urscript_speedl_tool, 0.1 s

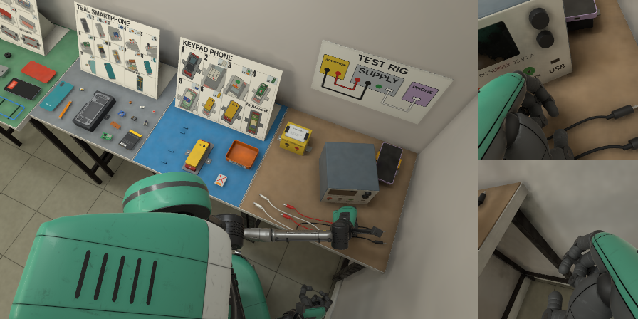R 214 1220 113, 18 55 82, 92 20 -34, 13, tips 17 27 106, 18 67 107, 6 43 74, -10 40 67, -21 39 60. L 363 1164 315, 40 91 -11, -13 -7 -99, 8, tips 17 -31 106, 18 -64 108, 6 -44 74, -10 -40 66, -21 -39 60. Base. Camera 1988, -3 89 45, 100 4 0

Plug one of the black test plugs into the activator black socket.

speedl(in_tool([0.000, 0.000, 0.000, 0.00, 0.00, 0.00]), a=5) # right
rq_move(220) # right
set_thumb([0.000, 0.000, 0.000]) # right
set_index([0.000, 0.000, 0.000]) # right
set_middle([0.000, 0.000, 0.000]) # right
set_ring([0.000, 0.000, 0.000]) # right
set_little([0.000, 0.000, 0.000]) # right
speedl(in_tool([0.075, 0.008, 0.056, 0.00, 0.00, 0.00]), a=5) # left
rq_move(234) # left
set_thumb([0.000, 0.000, 0.000]) # left
set_index([0.000, 0.000, 0.000]) # left
set_middle([0.000, 0.000, 0.000]) # left
set_ring([0.000, 0.000, 0.000]) # left
set_little([0.000, 0.000, 0.000]) # left
set_base([0.000, 0.000, 0.00])
